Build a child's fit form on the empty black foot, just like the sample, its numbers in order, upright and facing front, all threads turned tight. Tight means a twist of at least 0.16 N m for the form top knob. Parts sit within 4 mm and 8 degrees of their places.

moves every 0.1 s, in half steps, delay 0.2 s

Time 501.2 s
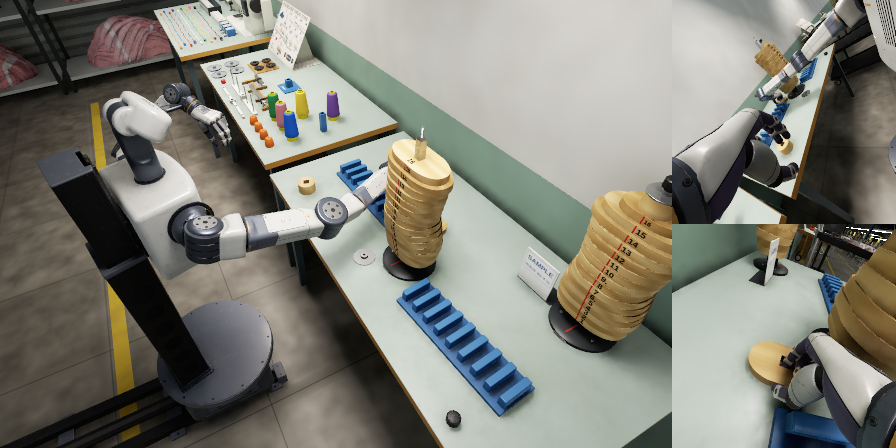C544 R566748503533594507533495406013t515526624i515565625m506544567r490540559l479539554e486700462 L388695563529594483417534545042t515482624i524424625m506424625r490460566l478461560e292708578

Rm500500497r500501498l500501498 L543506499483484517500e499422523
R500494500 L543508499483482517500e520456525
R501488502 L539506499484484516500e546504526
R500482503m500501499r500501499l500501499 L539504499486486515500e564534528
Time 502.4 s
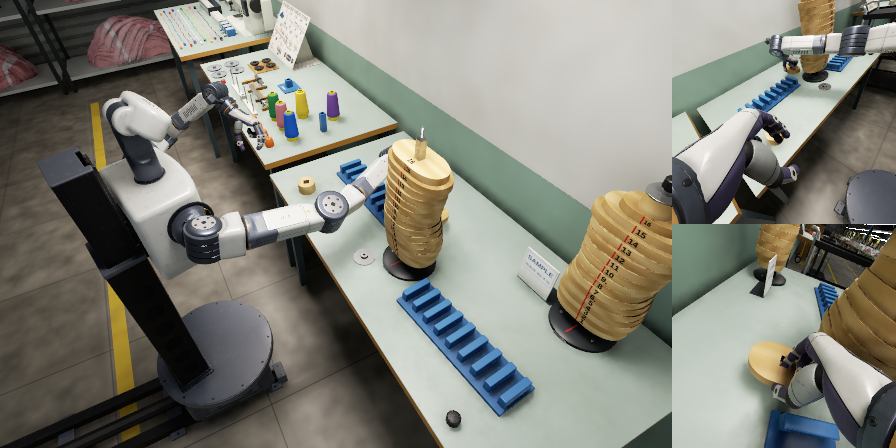C544 R566734505533594507533495406014t515527624i515565625m507545563r490543556l478542551e487694463 L418700560501587450400502501044t515483624i524424625m506424625r490460566l479461560e325705592

R488484521499478498500e512500472 L554510496479480522500
R483484527500470497500 L554512496479480522500
R476484532500466497500 L554510493479480522500
R473484534499464498500 L553510494477478523500
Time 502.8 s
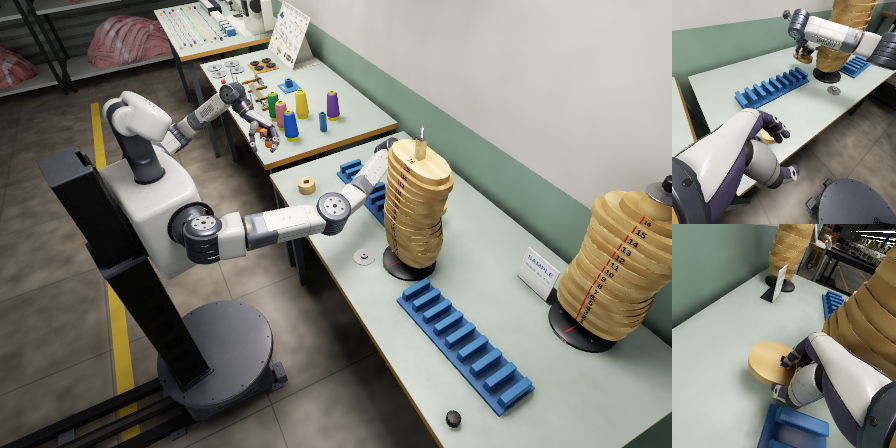C544 R563729510533594512548495412014t515527624i515565625m507545563r490543556l478542551e489694457 L429702558495577436402483487044t515483624i524424625m506424625r490460566l479461560e338706593

R466484534500462500500 L554510496477478523500
R458486530500462500500 L553512494479480522500
R449484524499464498500 L553512494480480524500
R442480519499464498500 L553510494480480524500
